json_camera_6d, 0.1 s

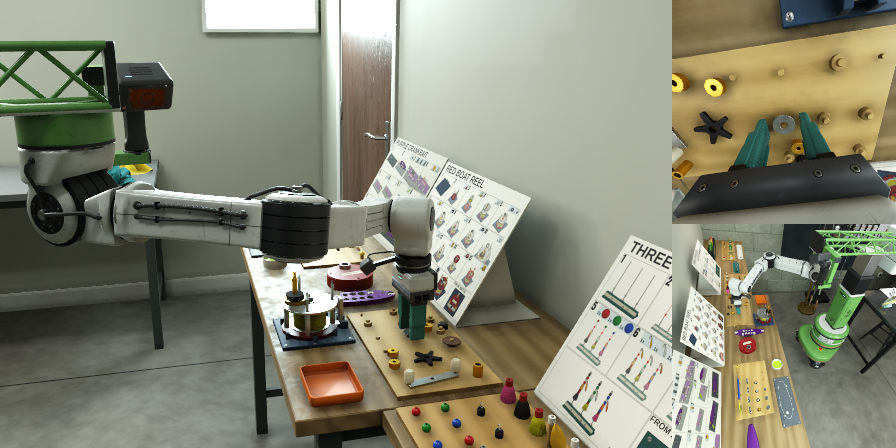R 148 203 1249, 1 96 27, -28 -26 93, 43. Base. Camera 564, -1 -96 -27
{"arm": {"position": [0.148, 0.203, 1.249], "rotation": [-0.960, 0.088, -0.265, -0.279, -0.258, 0.925], "gripper": 0.043}, "base": [0.000, 0.000, 0.000]}

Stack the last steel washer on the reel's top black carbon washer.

{"arm": {"position": [0.148, 0.202, 1.249], "rotation": [-0.960, 0.087, -0.265, -0.279, -0.257, 0.925], "gripper": 0.004}, "base": [0.000, 0.000, 0.000]}
